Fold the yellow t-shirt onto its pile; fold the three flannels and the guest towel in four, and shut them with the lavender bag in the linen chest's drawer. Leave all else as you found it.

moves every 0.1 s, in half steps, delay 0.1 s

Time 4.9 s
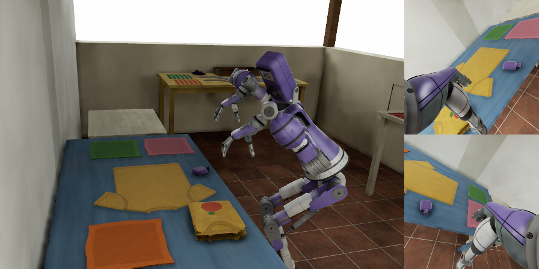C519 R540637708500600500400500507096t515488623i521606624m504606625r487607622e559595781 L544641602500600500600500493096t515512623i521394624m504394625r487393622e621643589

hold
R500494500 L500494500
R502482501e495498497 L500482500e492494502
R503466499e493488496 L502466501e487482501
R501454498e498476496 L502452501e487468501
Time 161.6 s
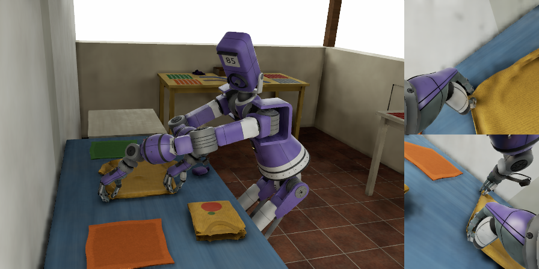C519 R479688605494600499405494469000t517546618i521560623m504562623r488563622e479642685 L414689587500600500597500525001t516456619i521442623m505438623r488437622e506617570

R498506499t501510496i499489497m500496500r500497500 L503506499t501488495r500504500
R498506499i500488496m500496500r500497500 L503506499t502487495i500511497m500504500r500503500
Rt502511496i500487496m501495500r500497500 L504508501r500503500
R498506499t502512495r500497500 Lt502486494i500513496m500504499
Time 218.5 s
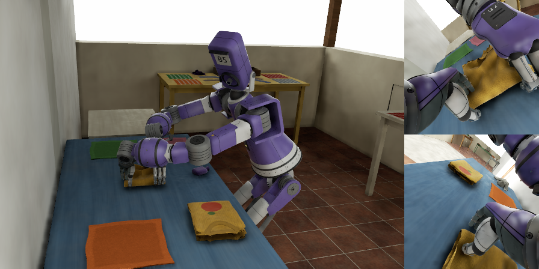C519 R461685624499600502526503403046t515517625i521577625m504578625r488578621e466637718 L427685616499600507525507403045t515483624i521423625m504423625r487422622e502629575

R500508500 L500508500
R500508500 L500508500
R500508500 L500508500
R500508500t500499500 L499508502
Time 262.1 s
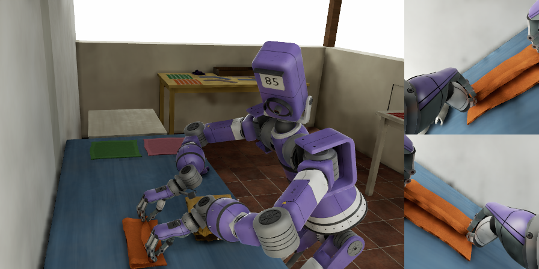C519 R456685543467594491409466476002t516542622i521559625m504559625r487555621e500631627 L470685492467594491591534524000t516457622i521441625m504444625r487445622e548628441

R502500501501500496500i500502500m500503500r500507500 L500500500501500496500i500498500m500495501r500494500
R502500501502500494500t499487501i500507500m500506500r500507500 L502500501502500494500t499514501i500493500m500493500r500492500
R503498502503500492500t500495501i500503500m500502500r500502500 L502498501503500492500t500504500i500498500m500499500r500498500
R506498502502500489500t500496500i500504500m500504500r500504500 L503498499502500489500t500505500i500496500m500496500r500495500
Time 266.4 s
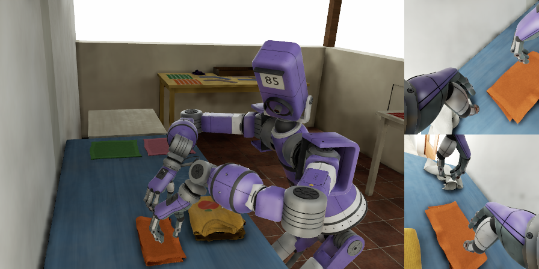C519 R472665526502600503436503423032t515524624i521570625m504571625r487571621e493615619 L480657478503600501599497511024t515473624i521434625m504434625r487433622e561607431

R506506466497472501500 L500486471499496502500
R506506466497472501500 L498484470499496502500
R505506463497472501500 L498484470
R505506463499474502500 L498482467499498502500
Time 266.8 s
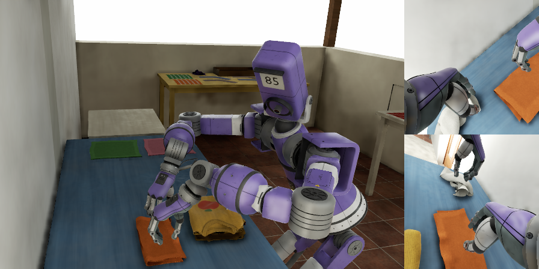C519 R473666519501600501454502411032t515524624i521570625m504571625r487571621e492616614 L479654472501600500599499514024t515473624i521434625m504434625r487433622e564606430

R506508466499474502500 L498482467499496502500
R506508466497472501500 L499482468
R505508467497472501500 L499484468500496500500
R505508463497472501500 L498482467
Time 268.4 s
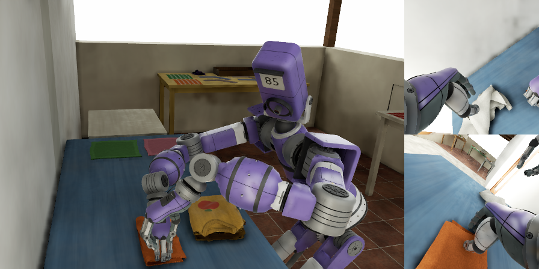C519 R477686493501600498525498403032t515524624i521570625m504571625r487571621e493631585 L478639447500600501597500525024t515473624i521434625m504434625r487433622e572602427

hold
hold
R500500500
R500504500
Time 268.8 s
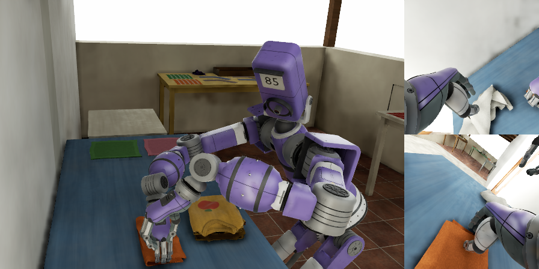C519 R477686493501600498525498403032t515524624i521570625m504571625r487571621e493631585 L478639447500600500597500525024t515473624i521434625m504434625r487433622e572602427

R500506500
R500508500
R500508500
R500508500
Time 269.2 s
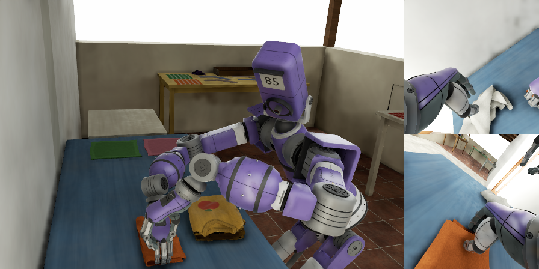C519 R477687493501600498525498403031t515524624i521570625m504571625r487571621e494631584 L478639447500600500597500525024t515473624i521434625m504434625r487433622e572602427

R500508500
Rt501499500
R500508500
hold
Rt500502500i500498500m500498500r500498500
R501508503t500504500m500499500r500495500
R499508504t500501500m500498500r500498500
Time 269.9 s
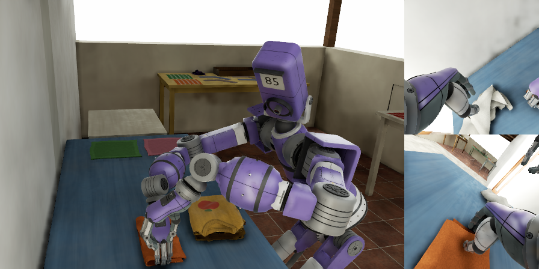C519 R477687493500600498525498403032t515523624i521570625m504570625r487570621e494632584 L478639447500600500597500525024t515473624i521434625m504434625r487433622e572602427

R499508504t500499500i500501500m500499500r500497500
R499508504t501506499i500496499m500497499r500496500
Rt501514497i500492498m500496499
R499508504t502518495i500489497m500495498
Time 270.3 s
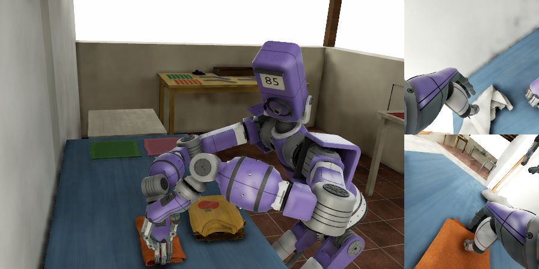C519 R476687493500600498525498403025t515527623i521567625m504567625r487565621e494632585 L478639447500600500597500525024t515473624i521434625m504434625r487433622e572602427

R499508504t502516496i500492498m500495499r500498500
Ri500493499r500498500
R501506503m500496499
R499508504t501512497i499491498m500495499r500498500
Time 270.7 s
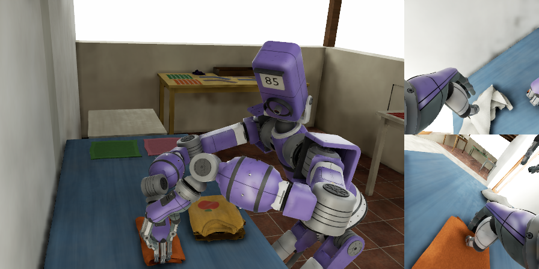C519 R476687494500600498525498403014t515535622i521564624m504564624r487563621e494632586 L478639447500600500597500525024t515473624i521434625m504434625r487433622e572602427

Rt501512496i499490497r500497500
R501508506t501512496m500495499
R501508506i500488497r500498500
R499508504t502511497
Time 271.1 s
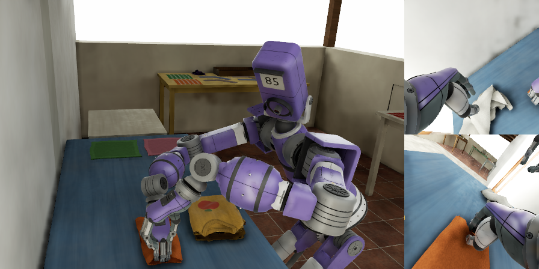C519 R476688495500600498525498403006t515540621i520561624m504560623r487559621e494632587 L478639447500600500597500525024t515473624i521434625m504434625r487433622e572602427

Rm500498500r500498500
R499508504t501508498i500493498m500497500
Ri500492498m500496500r500498500
Rt501508497r500498500
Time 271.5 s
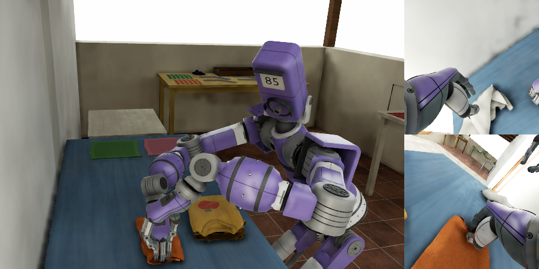C519 R476688495500600498525498403001t516543621i521559624m504560624r487557621e494632587 L478639447500600500597500525024t515473624i521434625m504434625r487433622e572602427

Rt501509497i499490497m500495499r500498500
Rr500498500
Rt501510497r500498500
Rm500495498
Rt501510496i500490496
Rt501510496i500489496m501494498r500499500
hold
R498498506500500500500
R498484511498500499500r500499500
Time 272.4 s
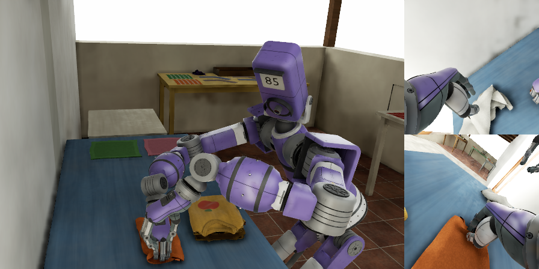C519 R476688495500600498525498403000t516543621i521558625m504558625r487554622e493632588 L478639447500600500597500525024t515473624i521434625m504434625r487433622e572602427

R496470514494500498500
R496460517492500497500t501511496
R494458523491500496500
R493458529488500497500
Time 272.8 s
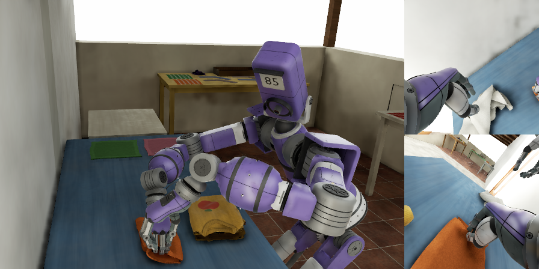C519 R475681498502600493525493403000t516543622i521558625m505558625r487553622e493631593 L478639447500600500597500525024t515473624i521434625m504434625r487433622e572602427

R491460535488500497500i499489496
R488460540488500497500m500494498
R487464544486500496500
R487466549486500496500r500499500e505496554
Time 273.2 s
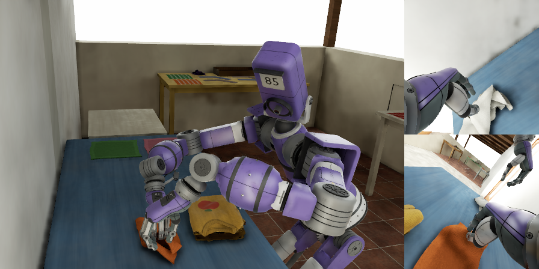C519 R473672506504599484525484404000t516543622i521558625m504558625r487553622e493631604 L478639447500600500597500525024t515473624i521434625m504434625r487433622e572602427

R487472549486500496500i500488496m500494497e506498552
R484474549486500496500t501512496
R485486552486500496500i499488496
R486490550486500496500m500493497
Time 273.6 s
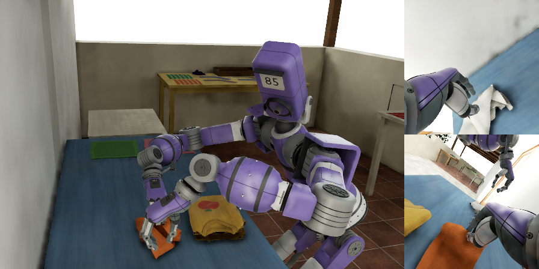C519 R470666516506596474524473407000t517543622i522558626m504558625r487552622e495631615 L478639447500600500597500525024t515473624i521434625m504434625r487433622e572603427

R486504550486500496500t500512495r500499500
R485514552486500496500i499487495
R485522552486500496500
R486528550484500494500
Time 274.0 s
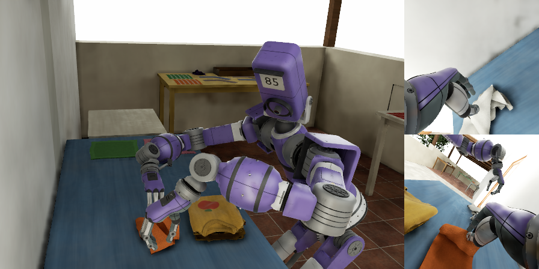C519 R468667525509593465523464410000t516543622i520558626m504558626r487551622e498635622 L478639447500600500597500525024t515473624i521434625m504434625r487433622e572602427

R487532549484498494500e521522526
R487534544486500496500t501512495
R488536540488500497500
R491540535488500497500
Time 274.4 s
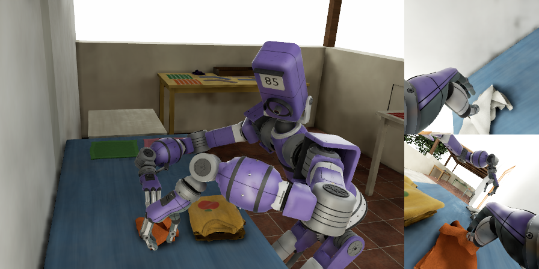C519 R465674536512588454522453415000t516543622i520558626m504558626r487551622e504641628 L478639447500600500597500525024t515473624i521434625m504434625r487433622e572602427

R492540531489500498500
R495540526492500497500
R495532518494500498500
R497524512496500499500
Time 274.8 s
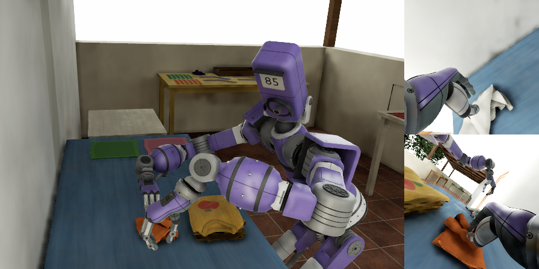C519 R463682542514584448521446419000t516543622i520558626m504558626r487551622e507646628 L478639447500600500597500525024t515473624i521434625m504434625r487433622e572602427

R498512506498500499500
hold
R500502500
hold
